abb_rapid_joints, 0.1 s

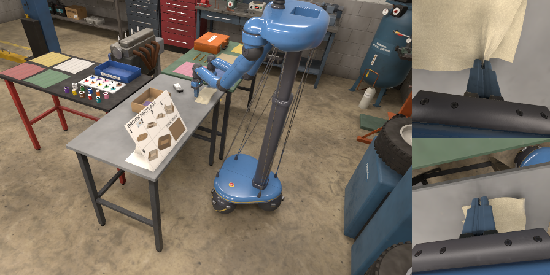R joints 7 10 92 0 -102 -97, 498 -264 28, 0 0 -100, -100 -1 0, 2. L joints -32 29 65 0 -93 24, 524 -65 26, 0 0 -100, 15 99 0, 3. Torso joints 755. Base. Camera -237 1626 1093, 28 -73 -62, -91 -40 6
T_ROB_R: MoveAbsJ [6.5,10.4,92.0,-0.3,-102.1,-97.5], vmax, fine, tool0;
T_ROB_R: g_MoveTo 2.0;
T_ROB_L: MoveAbsJ [-32.3,28.6,64.6,-0.1,-93.1,23.9], vmax, fine, tool0;
T_ROB_L: g_MoveTo 3.3;
Set_torso [755.3];
Set_base [0.0,0.0,0.0];

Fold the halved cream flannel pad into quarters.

T_ROB_R: MoveAbsJ [6.5,10.6,93.4,-0.3,-103.8,-97.4], vmax, fine, tool0;
T_ROB_R: g_MoveTo 6.0;
T_ROB_L: MoveAbsJ [-32.4,28.5,66.6,0.0,-95.0,23.9], vmax, fine, tool0;
T_ROB_L: g_MoveTo 5.8;
Set_base [-0.1,0.0,0.0];
